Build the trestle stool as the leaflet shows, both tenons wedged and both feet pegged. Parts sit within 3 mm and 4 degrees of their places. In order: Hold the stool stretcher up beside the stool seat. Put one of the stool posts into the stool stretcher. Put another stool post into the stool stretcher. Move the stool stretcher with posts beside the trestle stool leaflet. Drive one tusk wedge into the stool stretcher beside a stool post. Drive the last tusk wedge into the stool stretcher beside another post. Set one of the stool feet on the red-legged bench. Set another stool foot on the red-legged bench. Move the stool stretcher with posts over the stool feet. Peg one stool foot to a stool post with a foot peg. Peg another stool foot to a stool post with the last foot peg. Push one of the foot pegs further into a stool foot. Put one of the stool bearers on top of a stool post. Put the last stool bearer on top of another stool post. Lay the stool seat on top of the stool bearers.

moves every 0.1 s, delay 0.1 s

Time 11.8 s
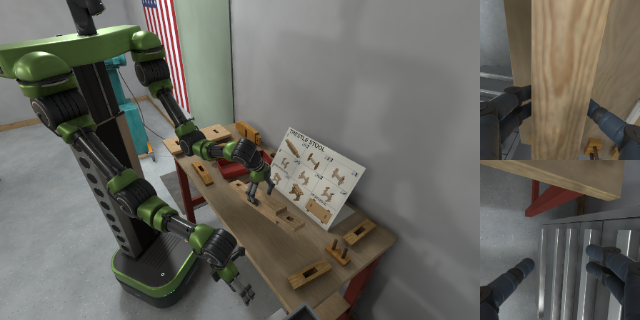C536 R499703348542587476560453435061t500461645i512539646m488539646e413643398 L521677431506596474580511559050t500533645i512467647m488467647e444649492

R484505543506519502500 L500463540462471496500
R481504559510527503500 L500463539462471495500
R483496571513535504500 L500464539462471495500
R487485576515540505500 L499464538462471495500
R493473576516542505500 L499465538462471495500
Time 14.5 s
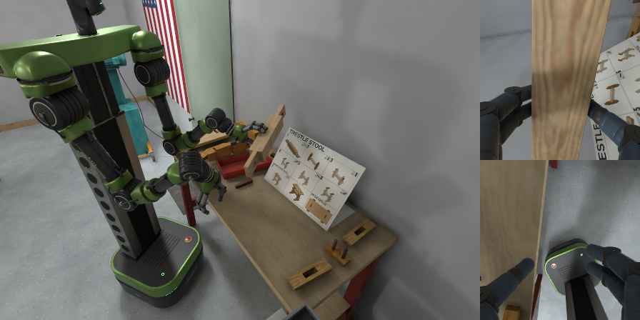C536 R473674418499600500433499426061t500460645i512539646m488539646e391665425 L526632474589489455520597514050t500533645i512467647m488467647e411672530

B500500502
B500499507
B501497515
B502496524
L499498499 B502495531
B502493539
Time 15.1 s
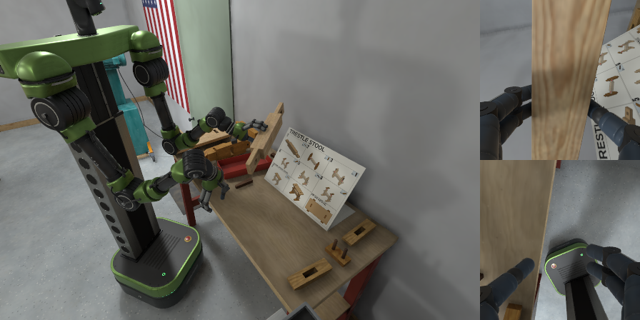C536 R476674422499600500436499423061t500460645i512539646m488539646e394665425 L526632480590489459519597515050t500533645i512467647m488467647e410672531

B503492546
Lt500471491i500524493m500524493 B504491553
B504491558
L499499500 B504490564
B505489569
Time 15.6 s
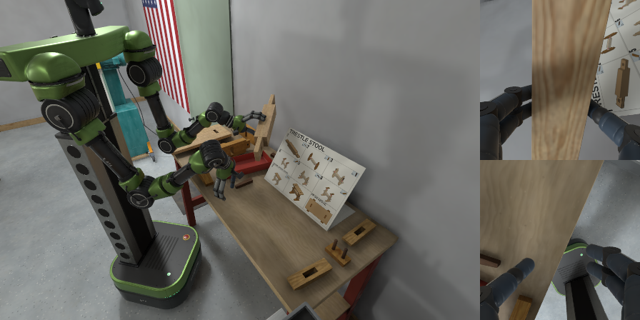C536 R487674439499600500451499413061t500460645i512539646m488539646e406665428 L526632506596489476516597518050t500534645i512467646m488467646e402672535

B505487574
B505487577
B506487580
B506487582
B506486583
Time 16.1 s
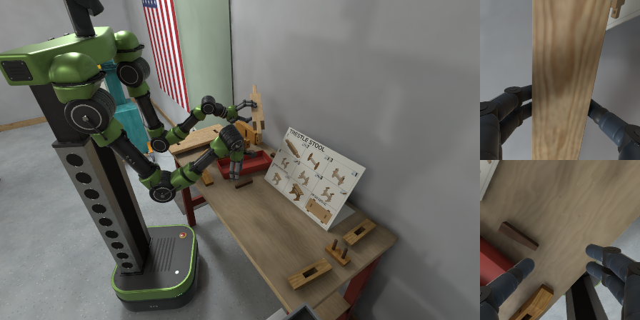C536 R498674473500600499480499402061t500460645i512539646m488539646e426665439 L515632549599488507510597522050t500534645i512467646m488467646e386672538

B506486583
B506486582
B506487581
B506487579
B505488577
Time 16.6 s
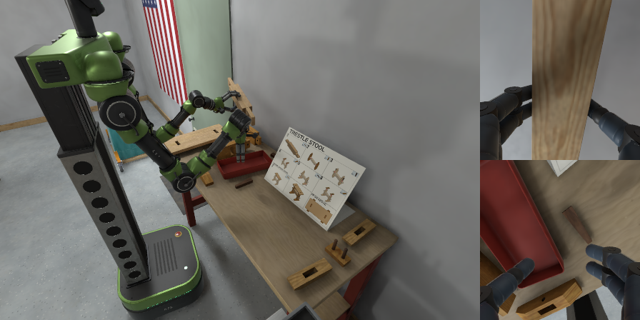C536 R499674505500600499508499400061t500460645i512539646m488539646e438665451 L494632583593489534503597524050t500534645i512467646m488467646e375672537

B505488573
B505489568
B504489563
B503490558
B503492552
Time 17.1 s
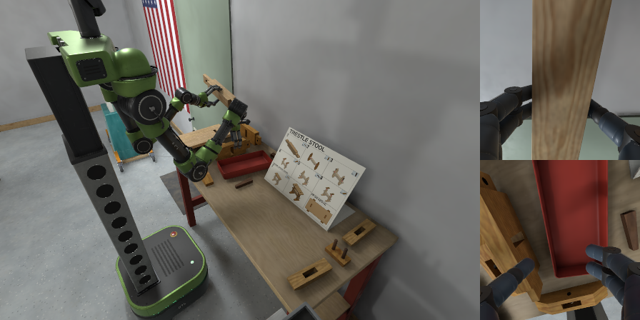C536 R491674535500600499534499406061t500460645i512539646m488539646e447665467 L466632609581489558497597524050t500534645i512467646m488467646e363672533

B503493545
B503494537
B502495530
B502496522
B501497514
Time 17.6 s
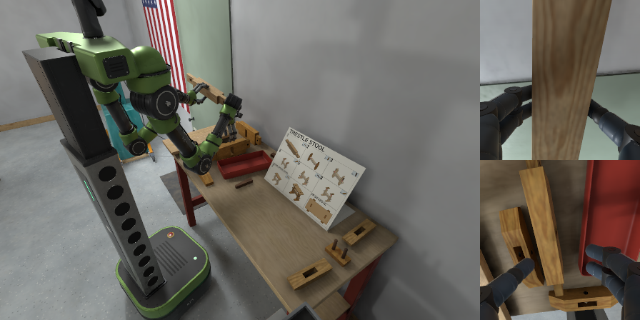C536 R482674552500600499549499413061t500460645i512539646m488539646e450665477 L446632620571489570493597523050t500534645i512467646m488467646e357672529

B500499506
hold
hold
hold
hold
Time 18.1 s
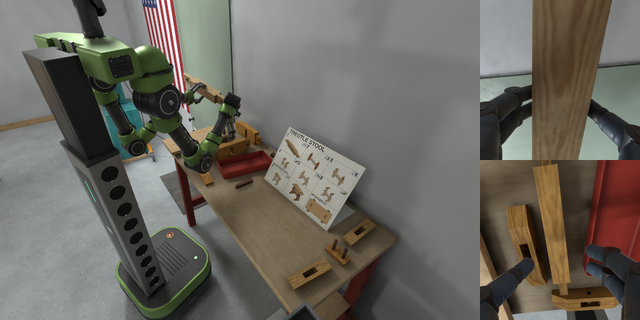C536 R481674554500600499551499414061t500460645i512539646m488539646e451665478 L442632621569489572493597523050t500534645i512467646m488467646e356672528

R498499501500498500500 L498499499
R496499502501497500500 L497499498
hold
hold
hold
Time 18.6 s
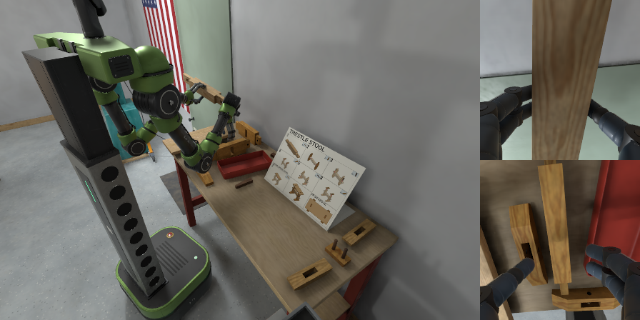C536 R480674555500600500553500415061t500460645i512539646m488539646e450665479 L442632621569489572493597523050t500534645i512467646m488467646e355672528

hold
R500509499t500504500i500496500m500496500
R500517499t500505500i500495500m500495500
R499525499
R499528499t500501500i500499500m500499500
R499528499t500508499i500494499m500494499
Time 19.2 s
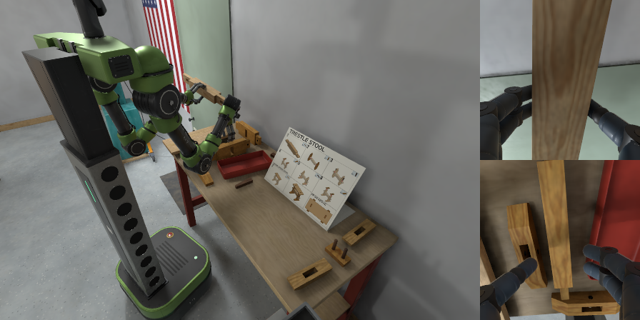C536 R480679555500600500553500415053t500465645i512535646m488535646e449666476 L442632621569489572493597523050t500534645i512467646m488467646e355672528

R499526499500499500500t500502500i500497500m500497500
R500523499t500508499i500494499m500494499
R499520499t500498501i500500501m500500501
R499513499
hold
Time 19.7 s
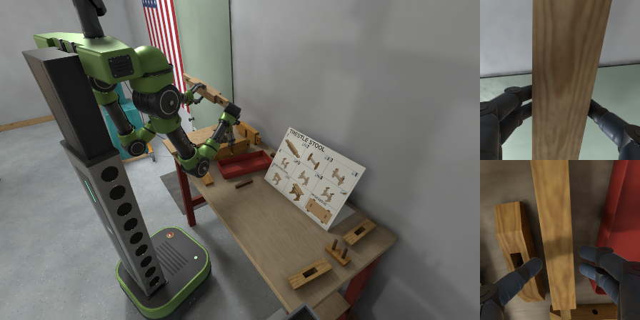C536 R480689555500600500554500416044t500470645i512531646m488531646e447668473 L442632621569489572493597523050t500534645i512467646m488467646e355672528

Ri500501500m500501500
R500500499
hold
Lt500472492
Rt500505500i500496500m500496500
Ri500495500m500495500
Rt500505500i500495500m500495500
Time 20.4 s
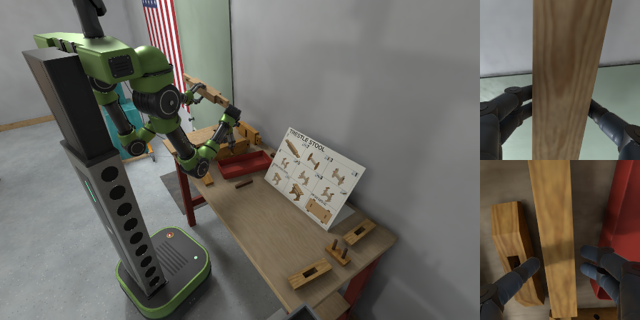C536 R480690555500600500554500416045t500469646i512531647m488531647e447668473 L442632621569489572493597523050t500534645i512467646m488467646e355672528

Rt500506500i500495500m500495500
Rt500506500i500495500m500495500
Rt500506500i500495500m500495500
Rt500501500i500495500m500495500
Rt500502500i500499500m500499500
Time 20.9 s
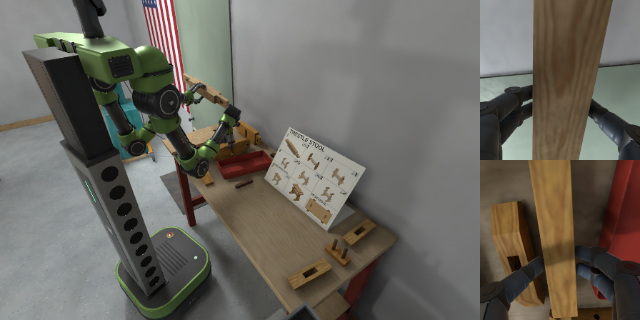C536 R480690555500600500554500416032t500475646i512524647m488524647e447668473 L442632621569489572493597523050t500534645i512467646m488467646e355672528

Rt500512496i500492498m500492498
Rt500523491i500484495m500485495
Rt500530485i500478491m500478491
Rt500528486
Rt500527487i500477491m500477491
Rt500526488i500476491
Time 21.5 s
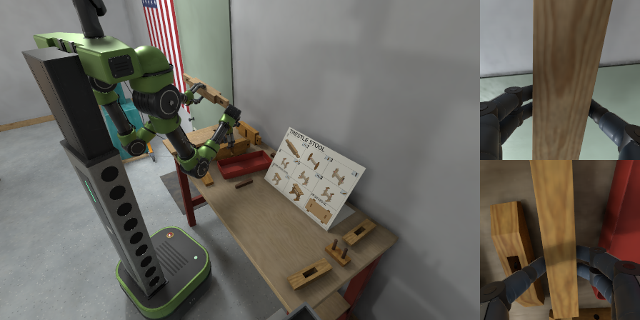C536 R480690555500600500554500416028t500479644i512524646m488523646e447668473 L442632621569489572493597523050t500534645i512467646m488467646e355672528

Rm500476491
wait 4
R499498499
hold
hold
R499498500 L497506500498505500500
R499496499 L494514500494511500500
R499489499 L489524496490519500500
R499478499 L484529487487525500500
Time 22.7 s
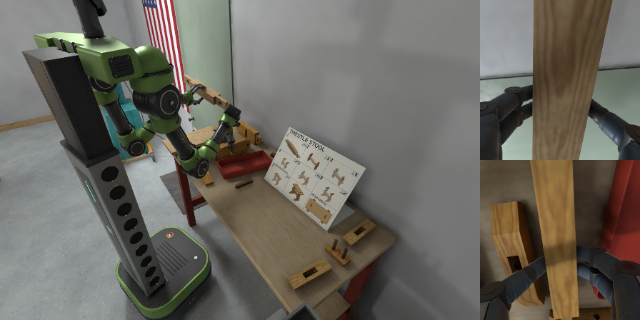C536 R480690555500600500554500416028t500479644i512524646m488523646e447668473 L441635621573491567494598520050t500534645i512467646m488468646e355672527

R500463500501501500500 L476529470486524500500
R501449501503502500500 L472527452486519500500
R506437505511506501500 L478528439487513500500
R512429510521511501500 L490530433489507499500
R517424515529515502500 L507532432492504497500
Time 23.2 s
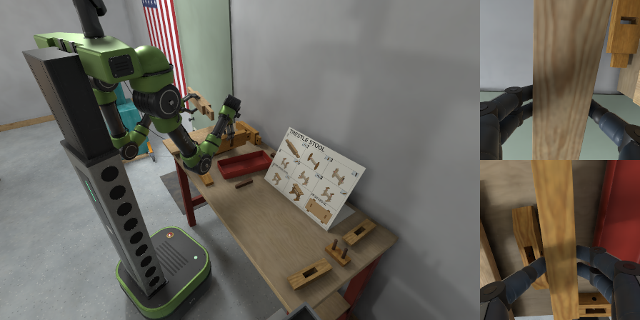C536 R481673557500600506551505414028t500479644i512524647m488523646e450666477 L433647607588503547496600502050t500534645i512468646m488468646e347673519

R517422519534517503500 L521534433494502495500
R511422524536518505500 L529534434497501495500
R501425531535519507500 L531535435498501495500
R486435541531517510500 L529535434500502497500
R472449552525515513500t500525489i500478492m500472489 L525535433502504498500
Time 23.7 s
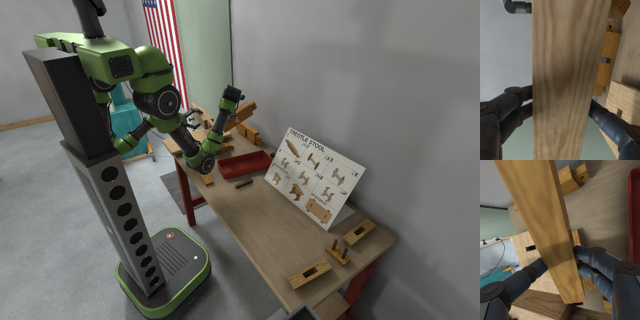C536 R486642569503586551527548417035t500477645i512524646m488534648e453665478 L442662579589500545502600495050t500534645i512467646m488468646e327669503

R460469562516512514500i500478492m500465489 L522535434503505499500
R451487569508510515500t500530486i500473491 L520533438504506500500
R446506569499508514500 L518525449504505500500
R447518565492505510500t500519491i500470489m500485495 L513519461503505500500
R445527560486501505500t500515494i500464487m500498501 L507511476
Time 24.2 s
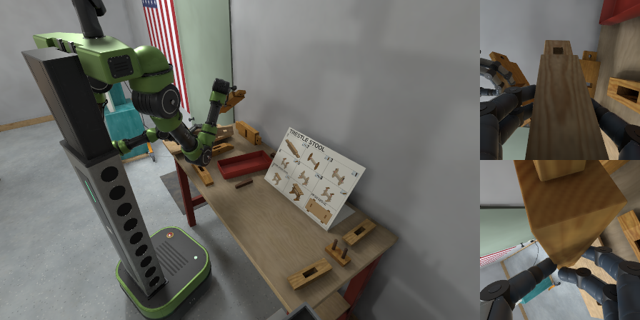C536 R472636592497581559511559420011t500488641i512531648m488502638e450662487 L448674558591498541503600498050t500535645i512468646m488469646e316667507

R442532556483498502500
R438535550479495499500i500463486m500501501 L501500494501501501500
R435539545477492498500t500514494i500486496m500494499
R438537535477490496500i500494499
R456526521t500492507i500508507m500507506 L500499499
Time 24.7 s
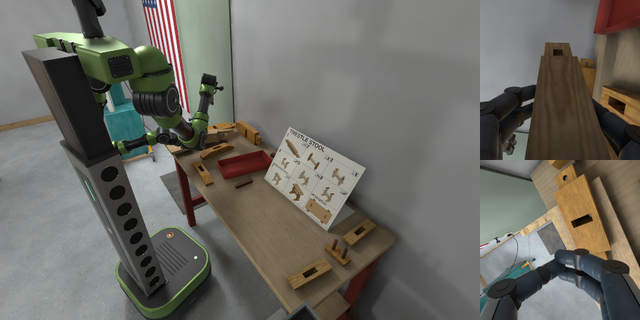C536 R450649614493593536513537408000t500498639i512503640m488504641e443652505 L449676554592497539503600500050t500535645i512468646m488469646e314667510

R475514508491496498500t500492507i500505506m500505506
R490505501t500494505m500504504
Rt500500502i500499502m500499502
Rt500504500i500495500m500495500
Rt500510495i500491496m500492496
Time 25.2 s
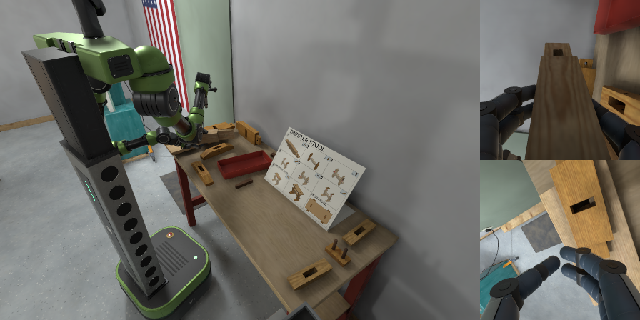C536 R442654618493596525519526405000t500492645i512508647m488508647e439647512 L449676554592497539503600500050t500535645i512468646m488469646e314667510

R502499498500499499500t500514492i500489494m500489494
R510499495501496495500t500499498i500503499m500503499
R522499491502492488500t500474504i500523503m500520503 Lt500469491i500523494m500521494
R538499486503487480500t500459504i500538503m500536503
R551500482503482472500t500464503m500539501
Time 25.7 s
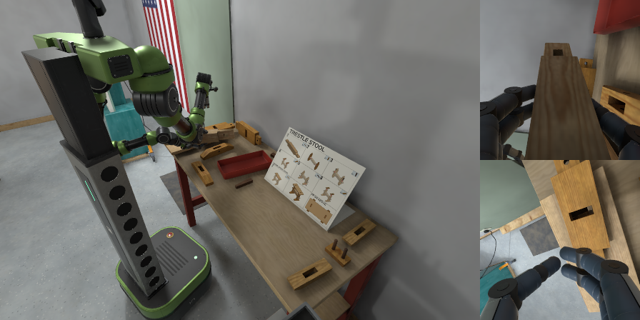C536 R445654617499597526525526407011t500485645i512514647m488513646e439647511 L449676554592497539503600500050t500535645i512468646m488469646e314667510

R561500479504478467500t500475499i500526499
R567500476504475463500i500514498
R569500475504474462500t500494499
R570499473504473461500
R568496468504473461500
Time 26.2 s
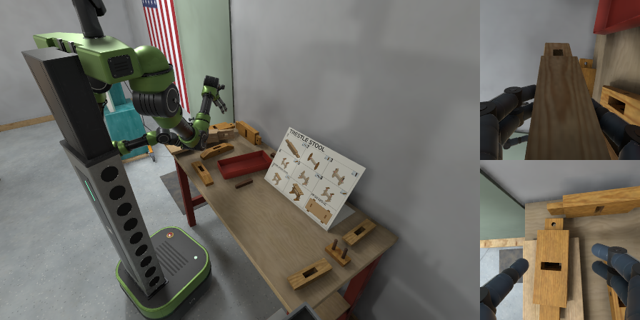C536 R470654608533588535561509421077t500453646i512546647m488546647e444652504 L449676554592497539503600500050t500535645i512468646m488469646e314667510

R565493461504472462500
R559487453504472462500
R554483445504471462500
R548482438504471462500
R543482433503471463500
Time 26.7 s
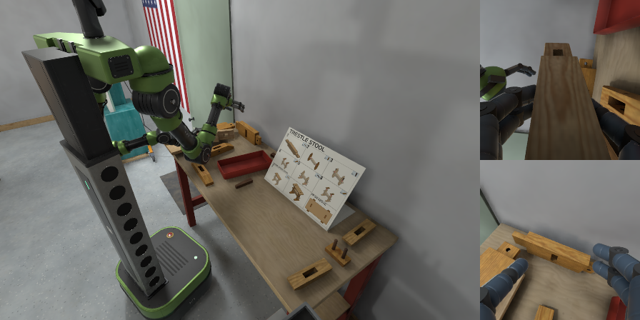C536 R497649588556559558582469452078t500452646i512547646m488547646e449663485 L449676554592497539503600500050t500535645i512468646m488469646e314667510

R537485430503470463500
R531489428503470464500
R524495426503470464500
R518501426503470464500
R509508427503469464500
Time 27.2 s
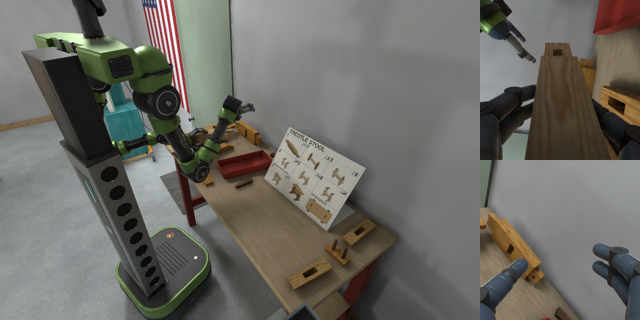C536 R508645560549530582570431483078t500452646i512547646m488547646e446670463 L449676554592497539503600500050t500535645i512468646m488469646e314667510

R502514431504469464500
R493522437504469464500
R485530446504469464500
R474538459504469464500
R464544473504469465500
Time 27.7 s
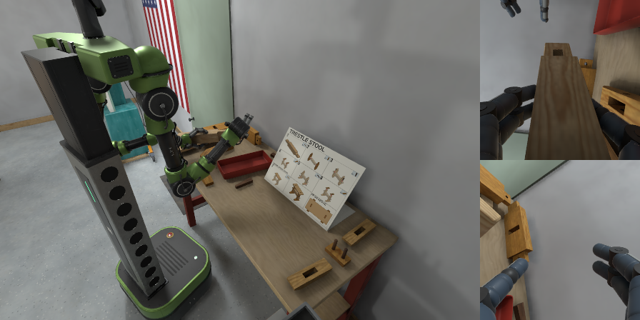C536 R506652539523511597537407502078t500452646i512547646m488547646e435673450 L449676554592497539503600500050t500535645i512468646m488469646e314667510

R455545491504471467500
R451544505503474470500
R455536512502479476500
R464527513502484482500
R477516509
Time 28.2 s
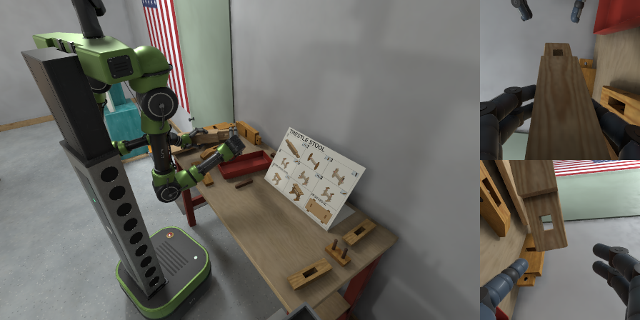C536 R489668538490505599495400504078t500452646i512547646m488547646e422672442 L449676554592497539503600500050t500535645i512468646m488469646e314667510

R488508505
R495503502500498498500
R498501500
hold
hold
hold
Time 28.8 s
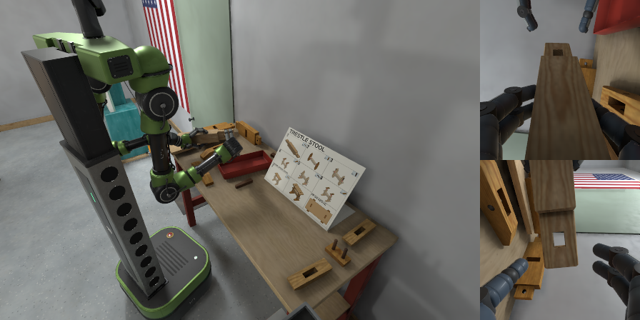C536 R484672540484505599488401503078t500452646i512547646m488547646e420672441 L449676554592497539503600500050t500535645i512468646m488469646e314667510

hold
R498499505t500501500i500499500m500499500
R497499511t500508500i500493500m500493500
R496500517t500503500i500496500m500496500
R495500519t500508499i500493500m500493500
R495500520t500518497i500485499m500485499
R495500520t500499500i500499500m500499500
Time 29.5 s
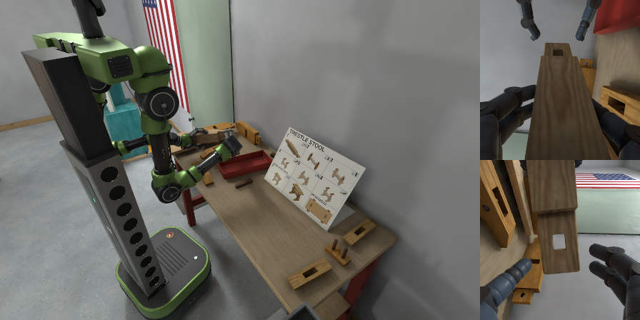C536 R484672545484505599489401503068t500457646i512542646m488542646e422672441 L449676554592497539503600500050t500535645i512468646m488469646e314667510

R495500519499500499500i500503500m500503500
R495500517t500490501
R496500512
hold
hold
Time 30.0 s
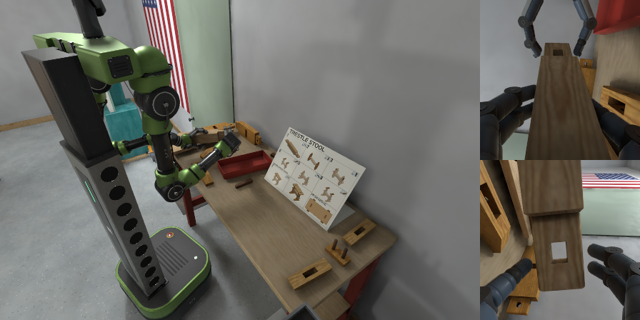C536 R482672552484506599488401504067t500457645i512541646m488541646e426673443 L449676554592497539503600500050t500535645i512468646m488469646e314667510

R499499500
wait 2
Rt500505500i500495500m500495500
hold
Rt500505500i500495500m500495500
Rt500505500i500495500m500495500
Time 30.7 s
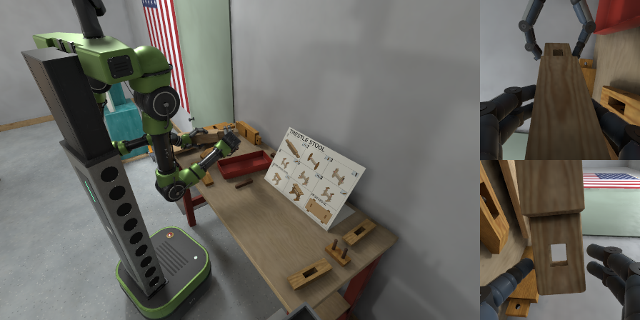C536 R482672553484506599488401504060t500461645i512538646m488538646e426673443 L449676554592497539503600500050t500535645i512468646m488469646e314667510

Rt500505500i500495500m500495500 Lt500469490m500520495
Rt500505500i500495500m500495500
Rt500499500i500495500m500499500
Rt500510498i500493499m500493499
Rt500522494i500485497m500484497
Rt500531489i500478494m500477494
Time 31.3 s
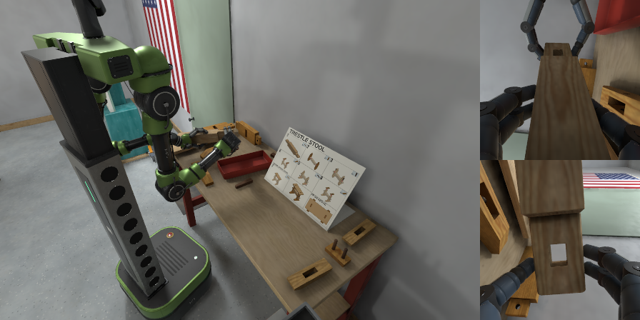C536 R482672553484506599488401504052t500464645i512533647m488534646e426673443 L449676554592497539503600500050t500535645i512468646m488469646e314667510

Rt500529490
Rt500529491i500476494m500476494
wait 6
Lt500484497i500512498m500510498
Lt500501500i500501500m500501500
Lt500501500i500499500m500499500
Lt500502500i500497500m500497500
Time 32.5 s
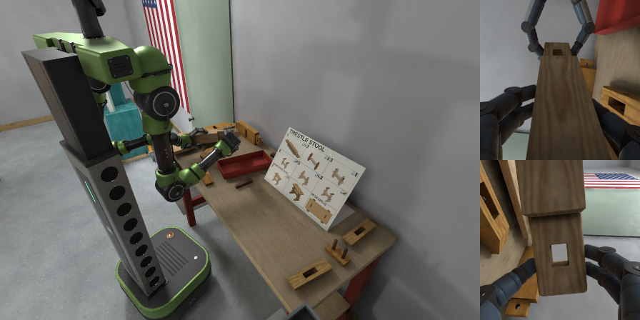C536 R482672553484506599488401504050t500467644i512533646m488534646e426673443 L449676554592497539503600499053t500538646i512467646m488469646e314667510

R500499499 L499499499500500500500t500501500i500496500m500496500
hold
hold
Lt500497499
Lm500499500
R499499499 Lt500496499
